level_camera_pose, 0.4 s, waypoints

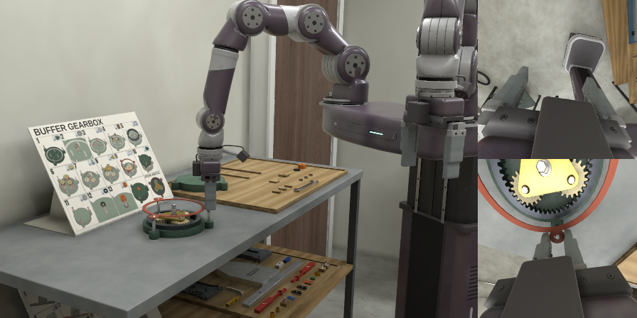R -70 417 1433, 1 100 0, -7 0 100, 24. L 342 209 983, 0 100 0, -42 0 91, 94. Base. Camera 483, 0 20 98, 100 -1 0
R483604608501600500493500600024 L586552496500600500458500591094 B500500500

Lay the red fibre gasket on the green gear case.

R483605608500600500493500600000
